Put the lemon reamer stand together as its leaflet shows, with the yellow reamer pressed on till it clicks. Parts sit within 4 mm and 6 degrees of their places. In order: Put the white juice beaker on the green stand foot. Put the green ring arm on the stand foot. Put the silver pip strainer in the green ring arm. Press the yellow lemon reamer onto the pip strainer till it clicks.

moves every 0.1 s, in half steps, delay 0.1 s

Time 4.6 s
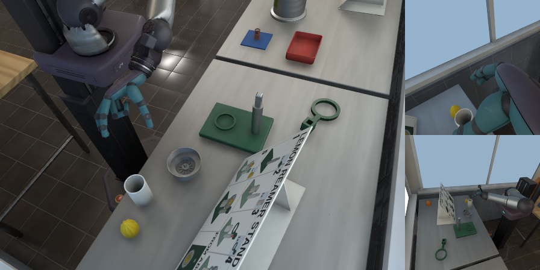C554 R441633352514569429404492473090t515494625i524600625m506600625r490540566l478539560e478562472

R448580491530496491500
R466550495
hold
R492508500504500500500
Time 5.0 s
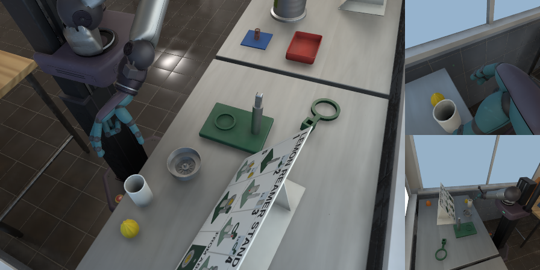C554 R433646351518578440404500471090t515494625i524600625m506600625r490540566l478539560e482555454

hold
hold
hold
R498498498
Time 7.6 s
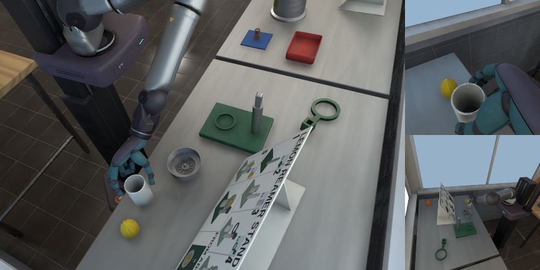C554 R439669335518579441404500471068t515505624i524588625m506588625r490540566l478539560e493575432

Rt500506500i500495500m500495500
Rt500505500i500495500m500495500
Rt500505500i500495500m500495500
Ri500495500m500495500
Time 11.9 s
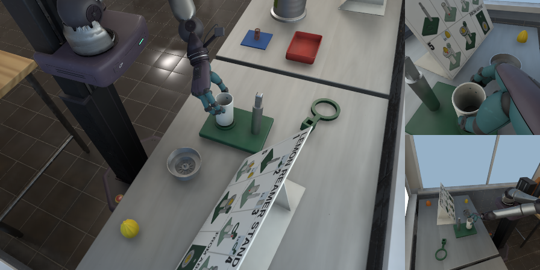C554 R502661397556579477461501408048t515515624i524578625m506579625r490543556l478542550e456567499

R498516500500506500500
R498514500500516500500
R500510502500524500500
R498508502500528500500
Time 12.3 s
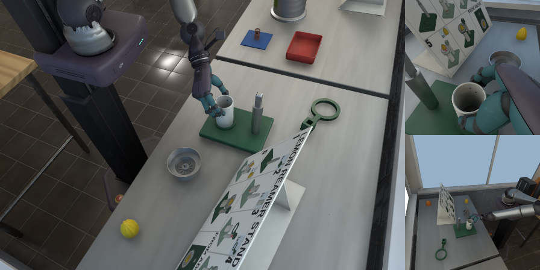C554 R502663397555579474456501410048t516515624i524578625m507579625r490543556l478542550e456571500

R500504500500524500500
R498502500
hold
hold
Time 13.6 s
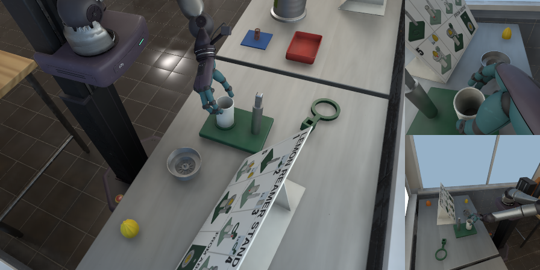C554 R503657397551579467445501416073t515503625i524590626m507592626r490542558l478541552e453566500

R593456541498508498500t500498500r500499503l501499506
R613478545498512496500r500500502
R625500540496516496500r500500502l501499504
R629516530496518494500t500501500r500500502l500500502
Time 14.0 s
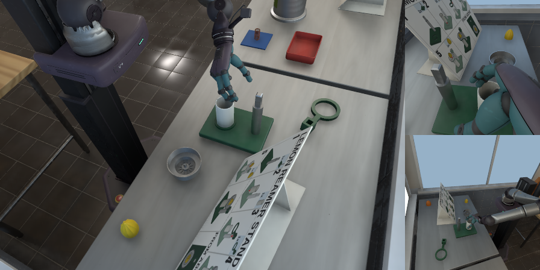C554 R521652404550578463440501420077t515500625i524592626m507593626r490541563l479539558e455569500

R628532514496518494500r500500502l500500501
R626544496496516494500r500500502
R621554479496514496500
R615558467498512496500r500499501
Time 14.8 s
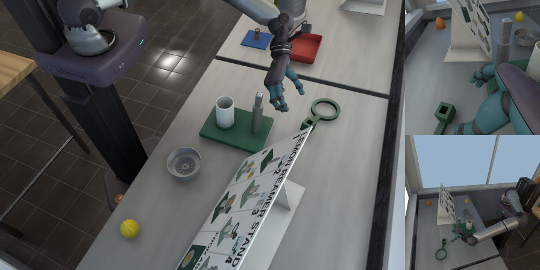C554 R557667399547574452428500430076t515501625i524592626m507592626r490540566l479539559e480595482

hold
R500500498
hold
hold
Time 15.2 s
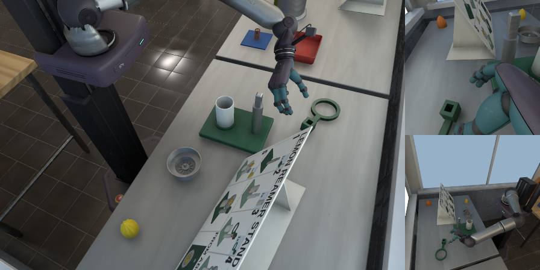C554 R558667398547574452428500430076t515501625i524592626m507592626r490540566l479539559e481596481

R512516488t500511500i500489500m500488500
R523536475
R531552463t499510500i500490500m500489500
R535558459t499502500
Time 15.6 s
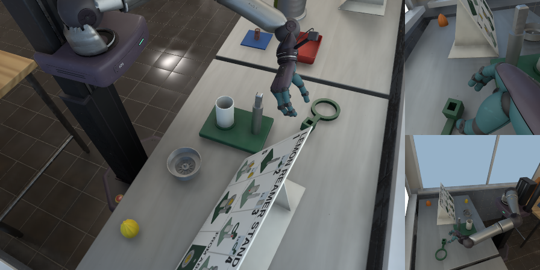C554 R562672395547574452428500430055t515511625i523582626m507581626r490540566l479539559e483600476

R535558461t500502500i500497500
R531554463t500503500
R521538475t500499500
Rt500504499i500497499m500497499
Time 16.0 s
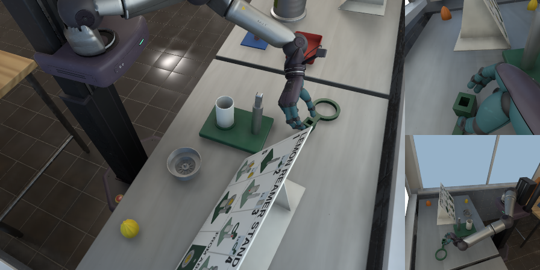C554 R567681389547574452428500431050t515514625i523579626m507579626r490540566l479539559e488609466

R502504496t500500499i500499500m500499500
Rt500505500i500498500m500498500
Rt500500501i500501500m500501500
hold
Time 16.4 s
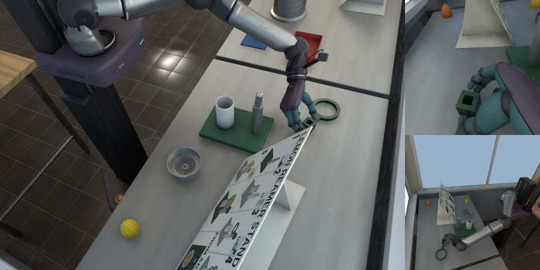C554 R568682389547574452428500430046t515516625i523577625m507577625r490540566l479539559e488609465

Rt500505500i500495500m500495500
Ri500495500m500495500
Rt500506499i500495500m500495500
Rt500505500i500495500m500495500
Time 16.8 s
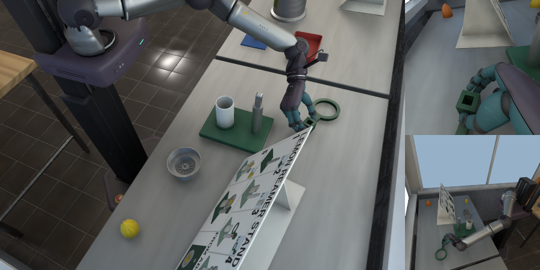C554 R568682389547574452428500430037t515521624i523573625m507572625r490540566l479539559e488609465

Rt500504500m500495500
Rt500499500i500495500m500495500
Ri500495500m500499500
Rt500509498i500497499m500497498
Rt502525494i499493498m499491497r500501498l500500498
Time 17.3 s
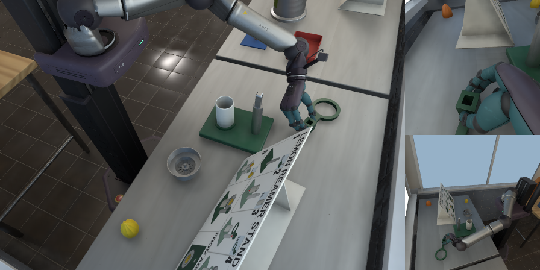C554 R568682389547574452428500430032t515521625i524567626m507568625r490540566l479539559e488609465

Rt504536487i498487495m499485494r500500497
Rt504537486i498484495m499483493r500500497l501500497
Ri498482494m499482492r500500497
R496486498500496500500r500500497l501501498
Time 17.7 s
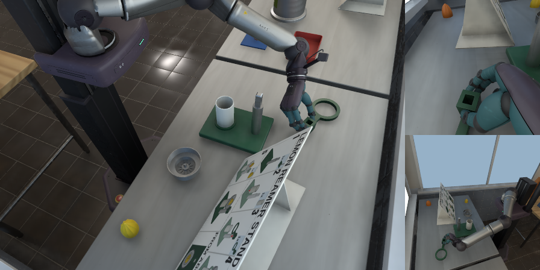C554 R568682389547574452428500430028t515525624i523568625m506568625r490540563l479539557e488609465

R496468498500490500500r500500497l500501498
R494448496500478500500m500482493r500500497l500500498
R492436494502466500500i498483495l500500498
R488428492502458500500r500501497l500501498
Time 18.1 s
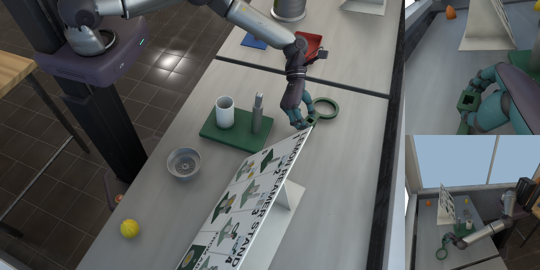C554 R568677388550574456434500425028t514525624i523567625m506568625r490540559l479540554e486603471

R484426490500454500500
R480424489500454500500
R480426489500452500500t506536486r499501499l500501498
R480426487500452498500
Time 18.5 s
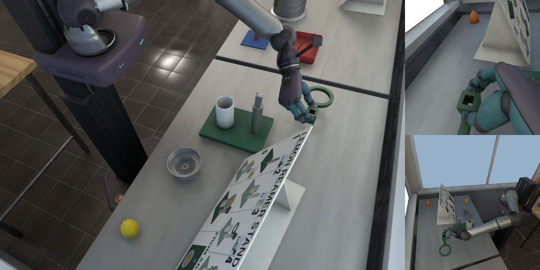C554 R566665387560575470456500410028t513525624i523567625m507568625r490541557l478541552e482588477

R480426489500452498500
R478426487500452498500t507536486r500502499
R476428487500452500500
R472432487500452500500
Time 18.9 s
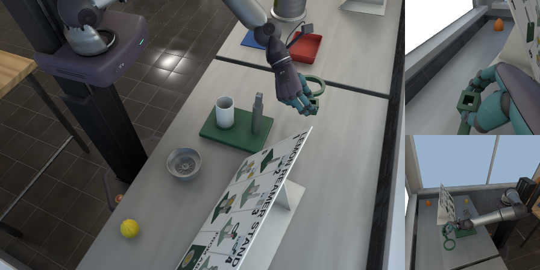C554 R564654386566574488482500402028t514525624i523567625m507568625r490543556l478542550e480569474

R470434489502452500500
R466436491502452500500
R462436491502452498500
R458438493500452498500e455386383
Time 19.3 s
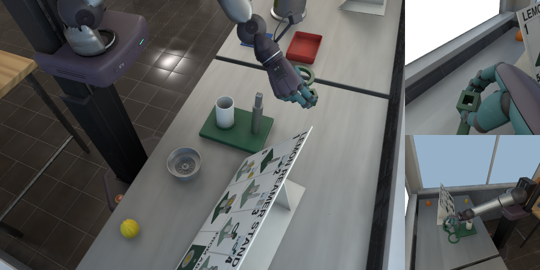C554 R559643385566575506510500400028t514525624i523567625m507568625r490543556l478542550e476547458

R452442493502450498500e447396379
R446444494502450500500e439406378
R436444494502450500500e429414378
R430446494502452500500e421424386
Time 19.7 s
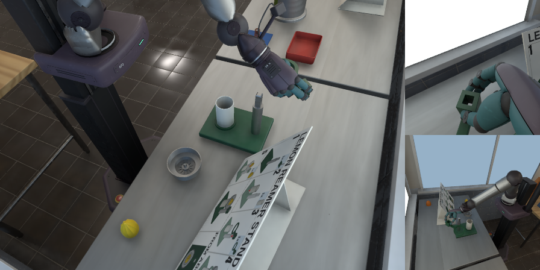C554 R551634385562574525537500407028t514525624i523567625m507568625r490543556l478542550e466531439

R424448496502452500500e419436400
R424456496502452500500
R428466494502450500500
R440478492500450500500t507537485
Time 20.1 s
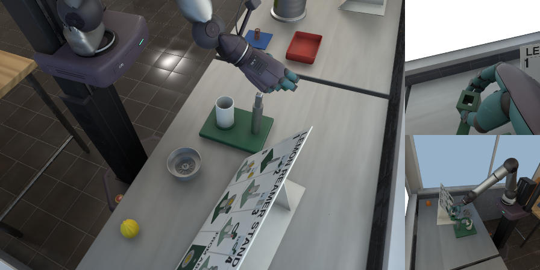C554 R539626385553574541561500421028t514525624i523567625m507568625r490543556l478542550e454522425

R452490491502452502500
R460502493502452502500
R462512491502452502500
R464526491502458500500
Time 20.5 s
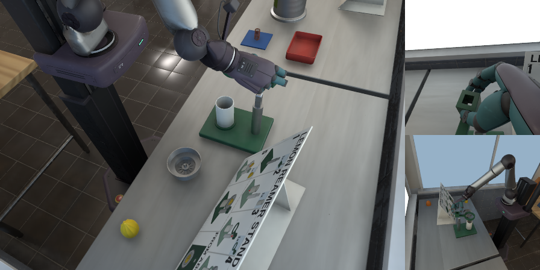C554 R531624385540574554581500441028t515525624i523567625m507568625r490543556l478542550e453523417

R468538493502468500500
R476540497500480500500
R486526498
hold
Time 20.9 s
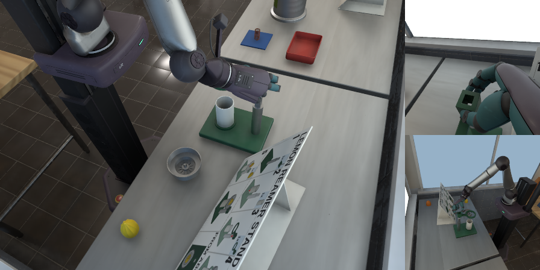C554 R526630384530574560590500456028t515525624i523567625m507568625r490543556l478542550e457527411

hold
R498498500502500502500
hold
hold
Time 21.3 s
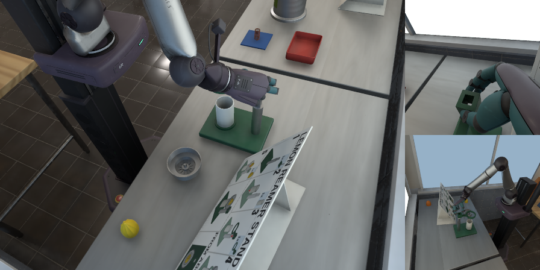C554 R526631384529574561590500457028t515525624i523567625m507568625r490543556l478542550e458527411

hold
R500508500502500502500
R500516500502498504500
R500522500
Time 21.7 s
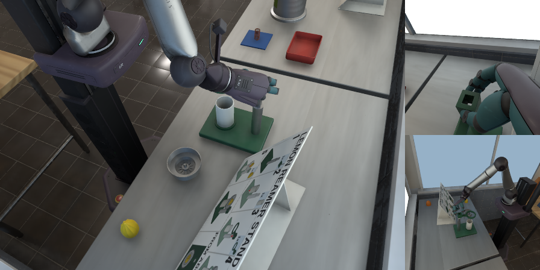C554 R526632384528574561590501457028t515525624i523567625m507568625r490543556l478542550e459528411

R500522500
R498526500
R498532500
R498542500
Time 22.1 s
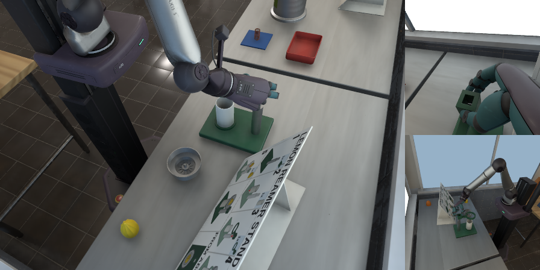C554 R526636384527574562591502458028t516525624i523567625m507567625r490543556l478542550e461531409

R498546498e532532487
R498544498
R496538500
R496524500
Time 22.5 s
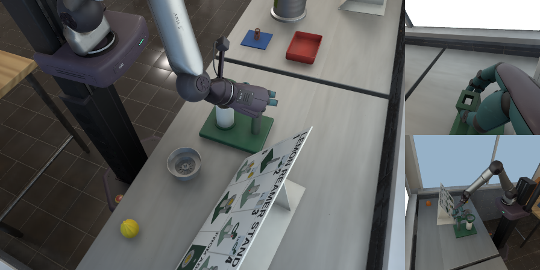C554 R526644384527574562591503458028t516525624i523567625m507567625r490543556l478542550e466535407

hold
hold
hold
Rt502519495i499491498m499491497
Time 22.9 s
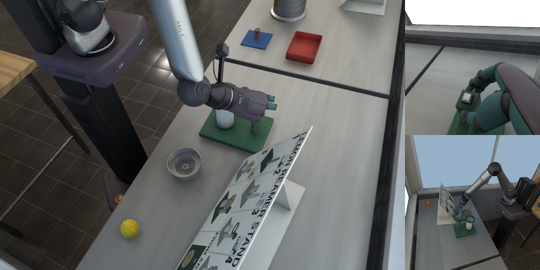C554 R526646384527574562591502458028t516524624i524568625m507568625r490543556l478542550e467536406

R498496498t500499500i500499500m500499500
R498492500t500498500i500502500m500502500
R498486500t500497500i500504500m500504500
R496466500t500491499i500511500m500510500r500499502l500499501
R490446496500504500500t500483499i500516500m500516500r500496504l501498505
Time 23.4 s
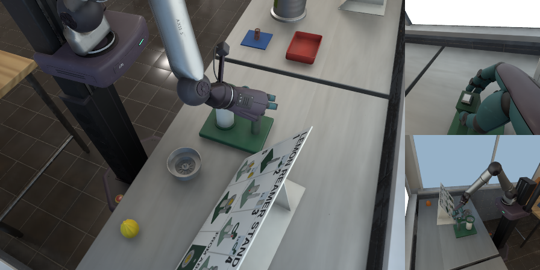C554 R526644384527574562591503458039t516519624i524573625m507573625r490543556l478542551e466535407

R474438489500514500500t500488500i500511500m500512500r500499505l500498504
R455444479500526500500t500495500r500499503l500500504
R445462476498538500500t500501500r500501504l500499504
R443480476498546500500l501499504
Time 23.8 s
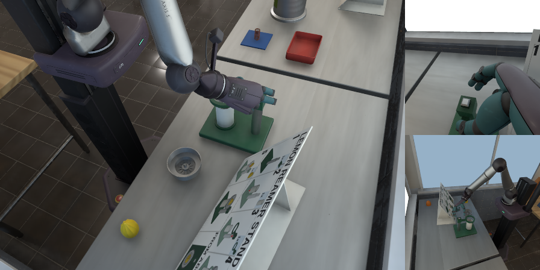C554 R522636382533574559586503449062t515508624i524584625m507585625r490541561l478540555e460529410

R441496476498548500500r500501503
R435506474498550502500r500500502
R427514470498550502500l500500501
R417520466498550502500r500499501
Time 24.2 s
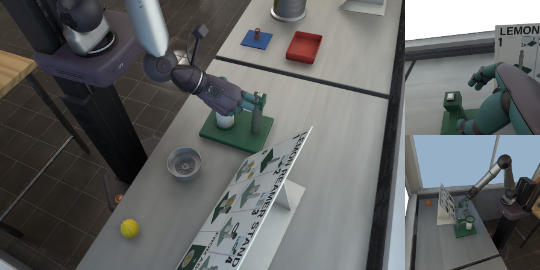C554 R511635376549575545566502425060t515509624i524584625m507585625r490541565l479539559e452522414

R409528463498548502500r500499501e502502506
R405532459498548502500e514510502
R411534463498550502500
R419530466498550502500
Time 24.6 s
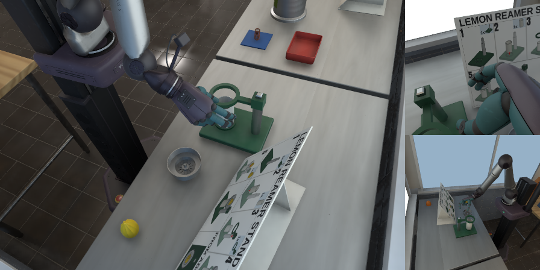C554 R497640369559576529542502409060t515509624i524584625m507585625r490540566l478539559e453523415

R425530470498550502500
R427530472498550502500
R429532472498550504500
R429532472498550504500
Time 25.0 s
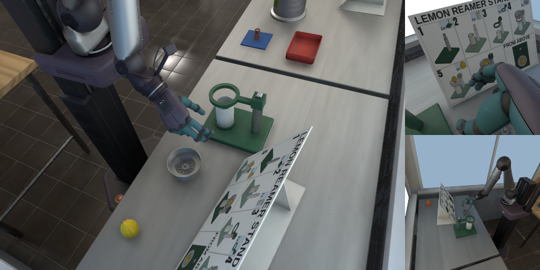C554 R485645364563577511515501401060t515509624i524584625m507585625r490540566l478539559e458526415

R429534472498550502500
R429534472498550502500e554542504
R429536472500550502500e554548504
R429538472500550502500
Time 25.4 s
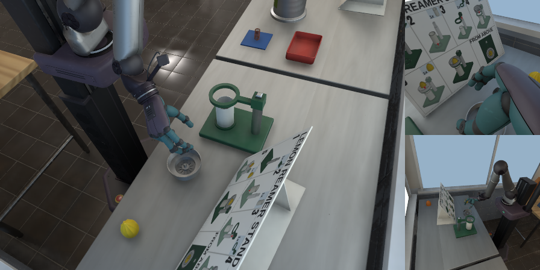C554 R474651358563578492486501401060t515509624i524584625m507585625r490540566l478539559e466533416

R431538472500550502500
R431540472500550504500
R433540472500550504500
R437538474500546502500
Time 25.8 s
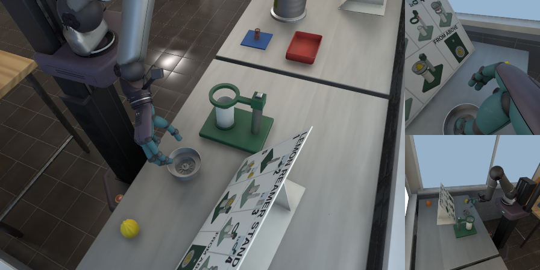C554 R462658353557579475459501409060t515509624i524584625m507585625r490540566l478539559e474541415

R453528481500532502500
hold
hold
R496500500500502500500
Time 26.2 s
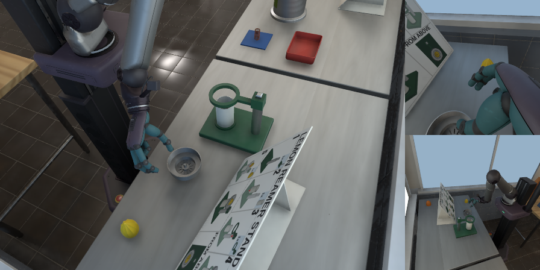C554 R456662350552579467446500416060t515509624i524584625m507585625r490540566l478539559e477546414

hold
hold
R506524496t500513500i500488500m499488500
R512550490
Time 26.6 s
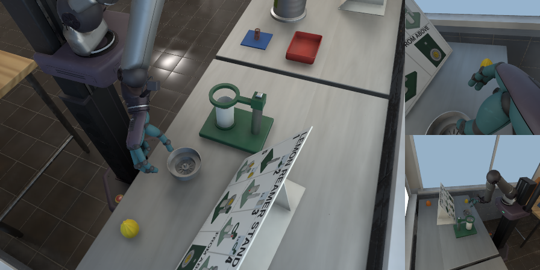C554 R457662350552579467446500416055t515512624i524581626m507582625r490540566l478539559e478546414

R518570485t500512500i500488500m500488500e546580483
R520574485t500509500m500495500e544586485
R520574487t500502500i500494500m500495500e540580487
R518568487t500502500m500495500
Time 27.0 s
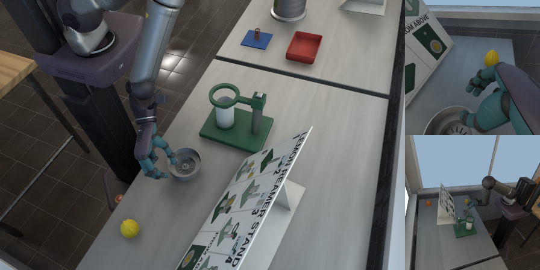C554 R460674348552579467446500416030t515525624i524569626m506570625r490540566l478539559e485560411

R512550492i500498500m500499500
Rt500511498i499495499m500496499r500500499l501500499
Rt500502500i500498500m500498500r500500501l501500500
Rt500508498i500496499m500494499r500500499l500500499
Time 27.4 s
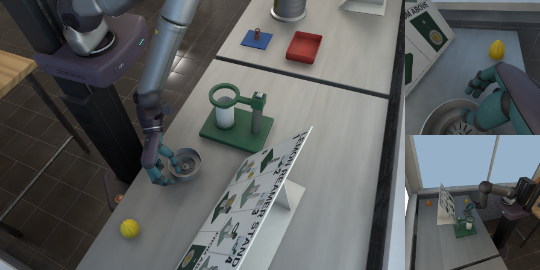C554 R462681347552579467446500416019t515531623i523564625m506566625r490540565l479539559e487566409

Rt500497501i500503500m500501500r500500501l500500501
Ri500503500
Rt500501502i500497501m500497501
Rt500504500i500496500m500496500
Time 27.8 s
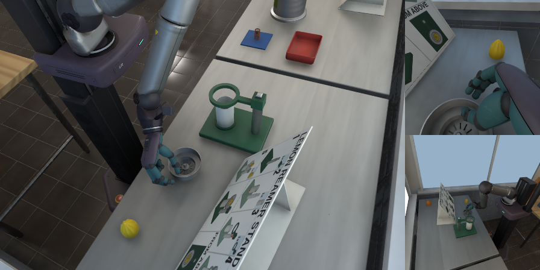C554 R462681347552579467446500416021t515529625i524565625m506565625r490540566l479539560e487566409

Rt500506500i500495500m500495500
Rt500506500i500494500m500495500
hold
Rt500505500i500494500m500495500
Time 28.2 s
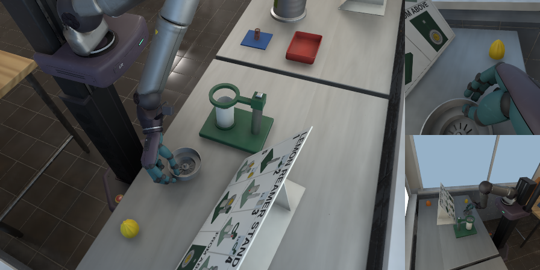C554 R462681347552579467446500416007t516536625i524557626m506558625r490540566l479539560e487566409

Rt499506500i500494500m500495500
Rt499500500i500494500m500495500
Rt500501499i500497499m500497500
Rt501516494i498492496m500495497r500500499l500500499
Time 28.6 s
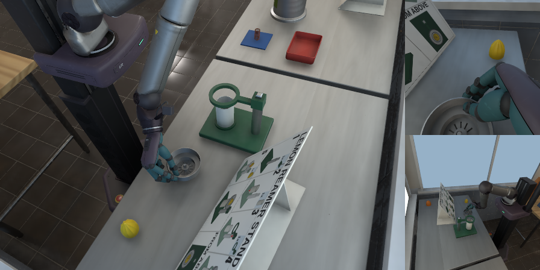C554 R462680347552579467446500416001t515538625i524553627m506553626r490540566l479539560e487566409

Rt503530487i496488494m499490494r500500497l501500497
Rt505539480i496485492m499486491
R498486500i496485491m499487492r500500497l501500497
R498464500500498500500i498481490m500486491r500500497l501500497
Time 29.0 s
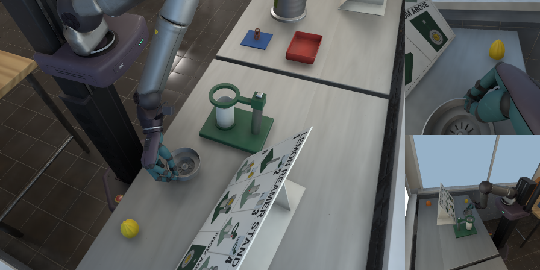C554 R462680347552579467446500416000t513541624i520553626m504552624r490540563l479539557e487566409

R506436508500496500500r500500497
R521410521500494500500i494484492m501484491r500500497l500500498
R533390537500494500500r500500497l500500498
R543382547500494500500e429370614
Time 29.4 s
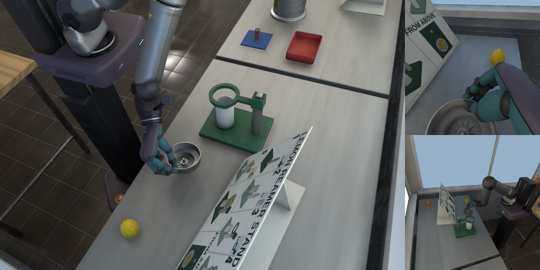C554 R465667350552579468448500414000t514541624i525550625m506553625r490540559l479539554e482551416

R550382555500492500500t507536480r500501498l500501498
R554386559500492500500
R556394562500492500500
R556406564500492498500t507536480m498483490r499501499l500501499
